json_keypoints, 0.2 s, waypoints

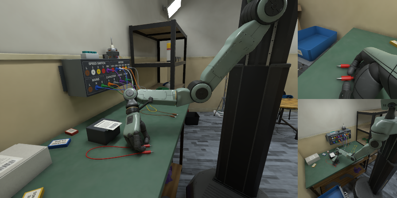R 513 -280 798, -19 39 -90, 90 43 0, 10, tips 22 36 128, 24 77 130, 8 52 89, -13 48 80. Base. Camera 868 90 1173, -69 -67 -28, -69 73 -3
{"arm": {"points": [535.4, -327.5, 905.8, 499.3, -286.7, 797.9, 526.5, -273.8, 797.8], "thumb": [22.2, 35.6, 128.2], "index": [23.7, 77.2, 130.4], "middle": [8.0, 52.5, 89.3], "ring": [-13.3, 48.2, 79.7]}, "base": [0.0, 0.0, 0.000]}

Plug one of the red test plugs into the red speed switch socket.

{"arm": {"points": [535.2, -327.5, 906.2, 502.4, -285.0, 798.3, 522.5, -275.2, 798.3], "thumb": [22.2, 39.7, 128.2], "index": [24.8, 68.8, 130.5], "middle": [8.0, 52.5, 89.5], "ring": [-13.4, 48.2, 79.8]}, "base": [0.1, 0.0, 0.000]}
